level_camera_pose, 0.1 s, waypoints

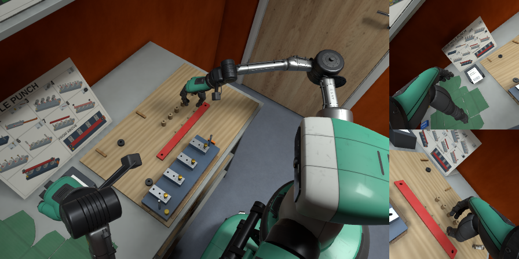R 64 851 697, -1 100 0, -97 -1 24, 27, tips 15 26 124, 24 68 126, 6 68 125, -10 40 66, -22 39 59. L -188 593 192, 0 100 0, 83 0 -56, 96, tips 15 12 123, 21 -106 124, 4 -106 125, -13 -107 122, -28 -104 102. Base. Camera 1813, 7 83 56, 100 -8 0
R516713424499600500403499524027t500500500i500500500m500500500r500500500l500500500 L453648298500600500583500444096t500500500i500500500m500500500r500500500l500500500 B500500500

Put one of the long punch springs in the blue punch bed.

R522714453499600500403499525027 B501501501
